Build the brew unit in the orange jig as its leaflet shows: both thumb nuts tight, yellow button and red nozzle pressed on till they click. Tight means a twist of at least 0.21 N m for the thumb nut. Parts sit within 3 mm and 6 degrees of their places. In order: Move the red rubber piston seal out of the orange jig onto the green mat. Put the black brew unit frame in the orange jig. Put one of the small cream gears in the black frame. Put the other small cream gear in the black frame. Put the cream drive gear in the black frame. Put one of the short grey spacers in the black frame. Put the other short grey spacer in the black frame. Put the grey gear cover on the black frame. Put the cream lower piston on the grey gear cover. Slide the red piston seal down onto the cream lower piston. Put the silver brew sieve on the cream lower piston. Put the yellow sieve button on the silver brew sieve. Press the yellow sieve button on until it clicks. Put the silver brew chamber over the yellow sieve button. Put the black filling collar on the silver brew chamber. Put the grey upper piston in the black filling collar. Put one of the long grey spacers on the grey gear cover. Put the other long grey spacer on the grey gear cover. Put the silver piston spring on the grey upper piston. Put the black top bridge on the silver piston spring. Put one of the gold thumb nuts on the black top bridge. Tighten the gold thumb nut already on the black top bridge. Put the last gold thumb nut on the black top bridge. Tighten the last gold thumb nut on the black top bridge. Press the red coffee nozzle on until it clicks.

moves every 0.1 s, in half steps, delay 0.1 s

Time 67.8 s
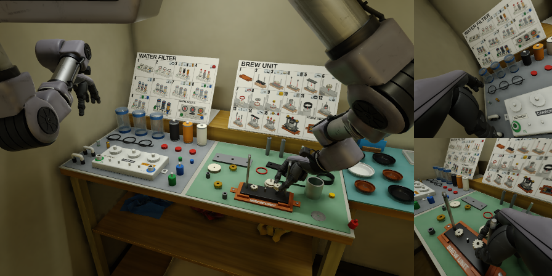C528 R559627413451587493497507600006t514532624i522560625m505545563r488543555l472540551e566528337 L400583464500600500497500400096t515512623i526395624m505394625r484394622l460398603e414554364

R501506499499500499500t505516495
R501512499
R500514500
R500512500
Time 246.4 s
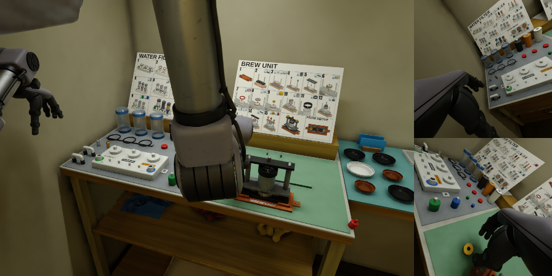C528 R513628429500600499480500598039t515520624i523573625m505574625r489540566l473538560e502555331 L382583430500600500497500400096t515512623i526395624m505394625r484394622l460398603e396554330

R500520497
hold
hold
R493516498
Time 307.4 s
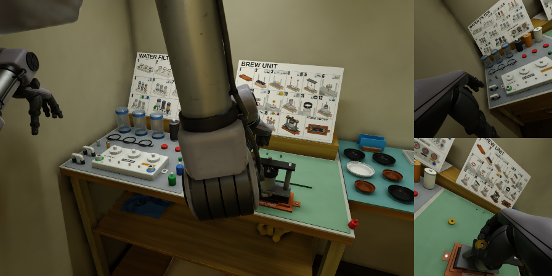C528 R534603421500600500559500581017t514529624i522560624m505563625r488543555l472540551e506554320 L381583430500600500497500400096t515512623i526395624m505394625r484394622l460398603e396554330

R503500497500502500500
Rt506529489i499489496m500484493
Rt502510497i500496499m500494498
R501502499500496500500t499500500i500501500m500500501
R503502497500464500500t500499500m500501500
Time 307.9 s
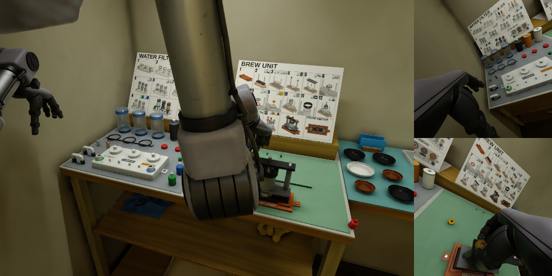C528 R534603421500600500558500581020t515528624i522561625m505564626r488543555l472540551e507554320 L381583430500600500497500400096t515512623i526395624m505394625r484394622l460398603e396554330

R503500497500428500500i500501500
R503500497500410500500t500500499i500501500m500501500
R501498499500412500500t499498500i500502500m500503500
R501496499501446501500t499495500i501506500m500506500r500499503l500499502
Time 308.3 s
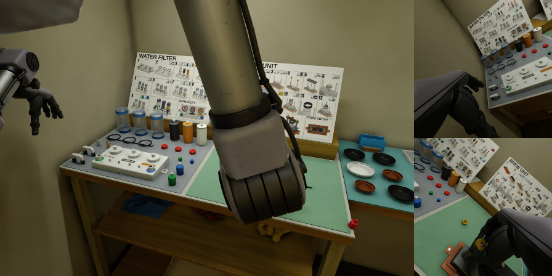C528 R534603420501600500504500600025t516525624i522564625m505566626r488543555l472540551e523549316 L382583430500600500497500400096t515512623i526395624m505394625r484394622l460398603e396554330

R500498500501478501500t499496500i501507500m500504500r500497506l500499504
Rt500499500r500497506l500499504
Rt500504500i500499500m500497499r500498508l501498506
Rt500506500i500496500m500494499
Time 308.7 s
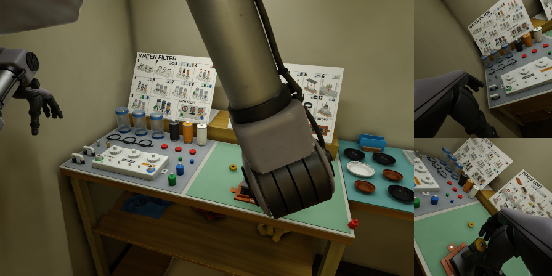C528 R534603420500600500495500600031t515523624i523570625m505569626r489540563l473538556e526547316 L381583430500600500497500400096t515512623i526395624m505394625r484394622l460398603e396554330

Rt500505500r500500503l500499503
R500500500t500505500i500496500m500496500
Rt500499500i500496500m500496500
Ri500496500m500496500
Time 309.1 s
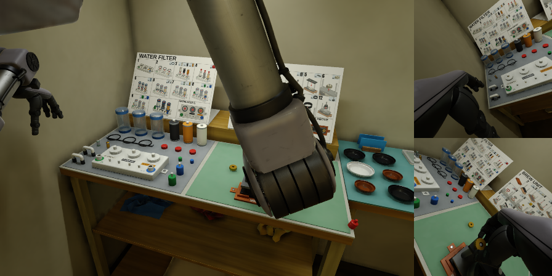C528 R535603420500600500495500600023t515527625i522565625m505563625r489540566l473537559e526547316 L382583430500600500497500400096t515512623i526395624m505394625r484394622l460398603e396554330

Rt500503499i500501500m500500499
Rt501519495i500495498m500495497r500501498l500500499
Rt503532489i499488496m500488495r500500497l500500497
Rt505538483i499482493m500483492r500500497
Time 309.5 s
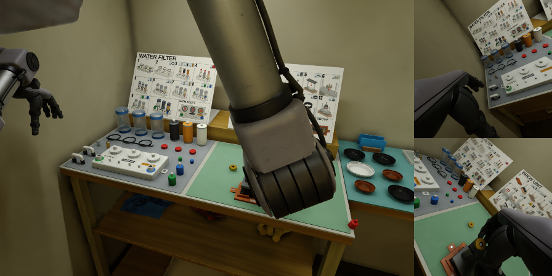C528 R535603420500600500495500600019t515529624i522565625m505562625r489540564l473537558e526547316 L382583430500600500497500400096t515512623i526395624m505394625r484394622l460398603e396554330

R500498503500502500500i498481493m500483492r500500497l500500498
R499500501500510500500t505536483m500482491r500500497l500500498
R499500501500516500500r500500497l500500498
R499500501500520500500r500500497l500500498
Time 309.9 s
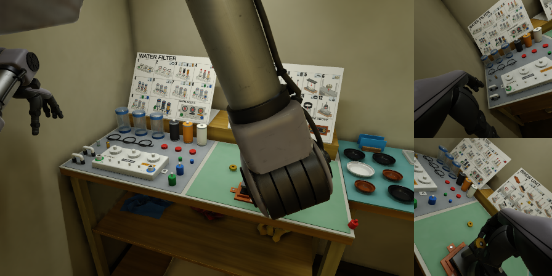C528 R535603420500600500501500600018t514530624i522564625m505562625r489540560l473537555e524548316 L382583430500600500497500400096t515512623i526395624m505394625r484394622l460398603e396554330

R500500503500522500500
R500500500500522500500t507536483r500501498l500501498
R500500500500522500500
R500500500500522500500
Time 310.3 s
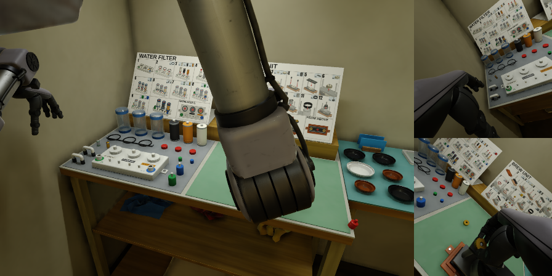C528 R534603420500600500517500599017t511530624i522563625m505562625r488541558l473538553e520550316 L381583430500600500497500400096t515512623i526395624m505394625r484394622l460398603e396554330

R501500501500522500500t511536483r500501498l500501499
R501498501500522500500
R501498501499522499500
R500500500499522499500t513537483r500501500l500501499
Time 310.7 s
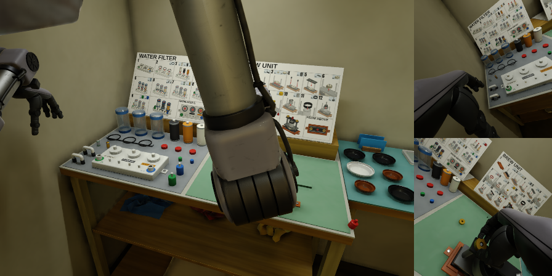C528 R534603420500600500533500594017t509530624i522563624m505562625r488542556l472539552e515552317 L381583430500600500497500400096t515512623i526395624m505394625r484394622l460398603e396554330

R500500500500522500500
R500500500500514500500t515537483r500501500
hold
hold
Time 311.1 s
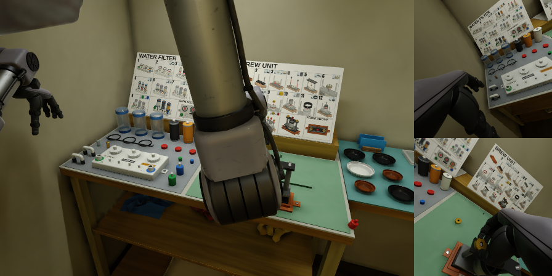C528 R534603420500600500541500591017t509530624i522562624m505562625r488543556l472540551e512553317 L382583430500600500497500400096t515512623i526395624m505394625r484394622l460398603e396554330

Rt517537482
hold
hold
R499500501
hold
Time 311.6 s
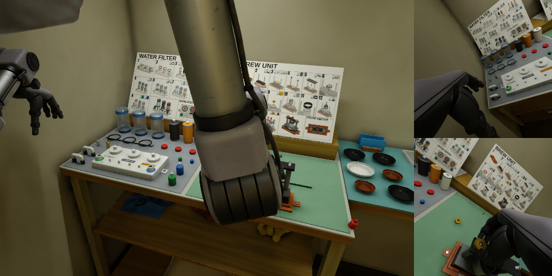C528 R535603420500600500541500591017t511530624i522563624m505562625r488543556l472540551e512553317 L382583430500600500497500400096t515512623i526395624m505394625r484394622l460398603e396554330

Rt517538481
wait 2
Rt509521493i499491497m500490496
Rt499500500i500499500m500499500
Ri500501500m500501500
R499502501t501500500
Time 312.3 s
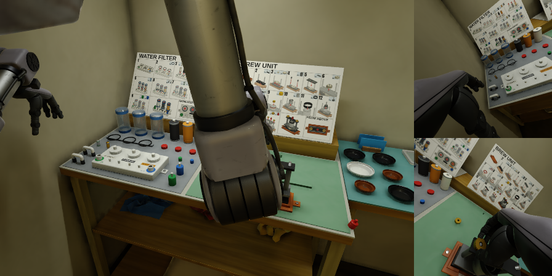C528 R534603420500600500541500591020t509528624i522563625m505563625r488543556l472540551e512553317 L382583430500600500497500400096t515512623i526395624m505394625r484394622l460398603e396554330

Rt502500500i500501500m500501500
Ri500501500m500501500
Rt502496500i500505500m500505500
Rt504493500i501508501m500508500r500498504l500499504
